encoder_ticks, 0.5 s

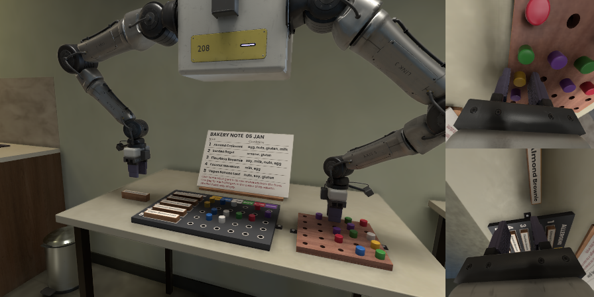R joints 0 83 -103 125 -18 -44 13, -30 -404 117, 0 0 -100, -100 -4 0, 39. L joints -1 54 -122 105 -31 -59 38, -152 319 19, 0 0 -100, 100 3 0, 34. Torso joints 633. Camera 698 223 372, -92 -34 -16, -35 94 2
2048,2987,877,3473,1838,1545,2197,39,2037,2664,665,3239,1699,1372,2486,34,633

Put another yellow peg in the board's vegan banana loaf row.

2048,2987,877,3473,1838,1545,2197,39,2036,2661,667,3235,1700,1374,2486,0,633
